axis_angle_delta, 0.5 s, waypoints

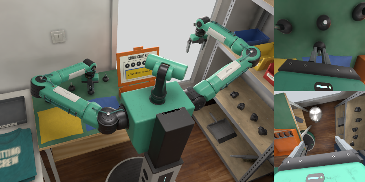R 478 -507 1159, 0 0 -100, 0 -100 0, 110. L 563 220 904, 0 0 -100, -25 -97 0, 17. Base. Camera -636 469 2137, 62 -32 -71, -37 -92 9

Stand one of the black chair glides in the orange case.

right position: -0.1 0.0 0.0; rotation: -0.23 -0.94 -0.27 0.1
left position: -4.2 -4.7 7.8; rotation: -0.61 -0.73 -0.30 0.2; gripper: 0.1
base: 0.0 0.0 0.0
